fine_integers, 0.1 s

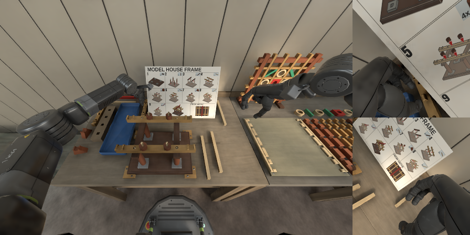R 428 -293 1022, -1 0 -100, 91 42 0, 38, tips 15 20 125, 24 74 125, 6 73 126, -10 40 66, -21 39 59. L 677 212 851, -1 0 -100, -100 -2 1, 12, tips 15 -28 124, 15 -66 125, 6 -43 74, -10 -40 66, -22 -39 60. Base. Head 0 45. Camera 107 -2 1349, 66 0 -75, 0 -100 0
42839,-29274,102153,-16958,-26378,28,3831,1526,2022,12467,2408,7359,12544,640,7347,12570,-999,4048,6581,-2148,3869,5936,67742,21185,85080,22389,-22001,-121,1179,1511,-2786,12450,1535,-6582,12541,625,-4348,7436,-1011,-4046,6607,-2153,-3903,5973,0,0,0,-4,7855

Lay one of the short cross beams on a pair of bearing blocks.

42795,-29221,102195,-16961,-26383,30,3832,1540,2030,12468,2404,7296,12541,637,7289,12565,-1005,4051,6582,-2121,3860,5930,67777,21189,84439,22437,-22026,-69,1159,1512,-2844,12411,1519,-6618,12545,619,-4341,7460,-1036,-4027,6640,-2045,-3906,5982,3,-4,-1,-6,7832
